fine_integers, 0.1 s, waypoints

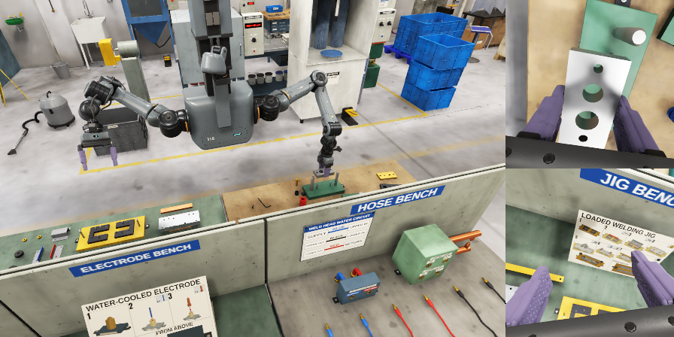R 301 -521 1404, 59 -1 -81, 34 -90 26, 94. L 136 551 977, 0 0 -100, 100 -1 0, 56. Base. Camera 1315 -181 2072, -76 19 -62, 27 96 -3
30057,-52095,140427,27837,6289,9054,9400,13580,55120,97720,-22317,-22104,52,5592,0,0,0

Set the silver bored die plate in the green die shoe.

30065,-52035,140403,27844,6293,9067,9400,13520,54905,94158,-22325,-22099,27,4588,16,0,-6
